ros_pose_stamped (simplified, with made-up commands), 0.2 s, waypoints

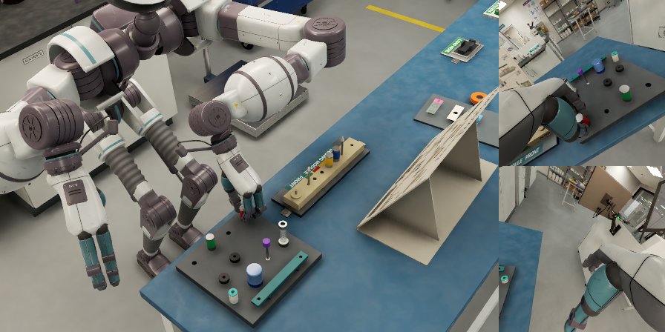R 703 -563 296, 0 1 -100, 86 -50 -1, 119, tips 21 -14 152, 30 130 154, 6 130 155. L 671 -174 50, -1 -1 -100, -100 3 1, 15, tips 21 -40 154, 34 -76 155, 9 -76 155. Base. Camera 1399 -837 1116, -53 51 -68, 74 67 -7
right_pose: {position: {x: 0.7028, y: -0.5635, z: 0.2959}, orientation: {x: -0.867, y: -0.499, z: -0.002, w: 0.005}}
right_gripper: {position: 0.1190}
right_thumb: {thumb_x: 0.0213, thumb_y: -0.0136, thumb_z: 0.1519}
right_index: {index_x: 0.0299, index_y: 0.1296, index_z: 0.1536}
right_middle: {middle_x: 0.0057, middle_y: 0.1303, middle_z: 0.1545}
left_pose: {position: {x: 0.6713, y: -0.1737, z: 0.0500}, orientation: {x: 0.695, y: -0.719, z: 0.000, w: 0.007}}
left_gripper: {position: 0.0151}
left_thumb: {thumb_x: 0.0213, thumb_y: -0.0405, thumb_z: 0.1536}
left_index: {index_x: 0.0337, index_y: -0.0762, index_z: 0.1548}
left_middle: {middle_x: 0.0092, middle_y: -0.0758, middle_z: 0.1548}
base: {forward: 0.0000, left: 0.0000, turn_left: 0.000}

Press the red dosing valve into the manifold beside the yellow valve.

right_pose: {position: {x: 0.7021, y: -0.5632, z: 0.2958}, orientation: {x: -0.864, y: -0.503, z: -0.002, w: 0.005}}
right_thumb: {thumb_x: 0.0212, thumb_y: -0.0135, thumb_z: 0.1519}
left_pose: {position: {x: 0.6712, y: -0.1738, z: 0.0500}, orientation: {x: 0.695, y: -0.719, z: -0.001, w: 0.007}}
left_gripper: {position: 0.0099}
left_thumb: {thumb_x: 0.0213, thumb_y: -0.0405, thumb_z: 0.1526}
left_index: {index_x: 0.0337, index_y: -0.0762, index_z: 0.1539}
left_middle: {middle_x: 0.0092, middle_y: -0.0698, middle_z: 0.1548}
base: {forward: -0.0002, left: -0.0004, turn_left: 0.000}
